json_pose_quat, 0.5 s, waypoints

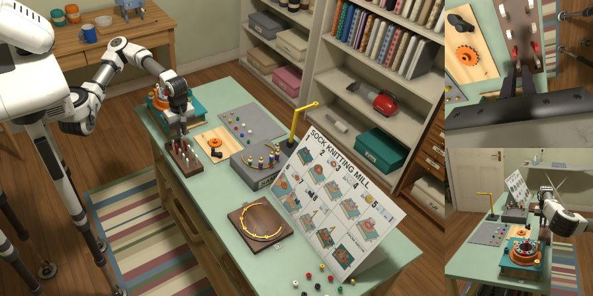R 591 -128 107, 0 0 -100, -100 0 0, 12. Base. Camera 179 -1167 1083, 36 62 -69, 86 -50 0
{"arm": {"position": [0.591, -0.128, 0.107], "rotation": [0.002, -0.706, 0.708, 0.001], "gripper": 0.012}, "base": [0.000, 0.000, 0.000]}

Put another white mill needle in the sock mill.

{"arm": {"position": [0.591, -0.128, 0.075], "rotation": [-0.003, -0.709, 0.705, 0.000]}}
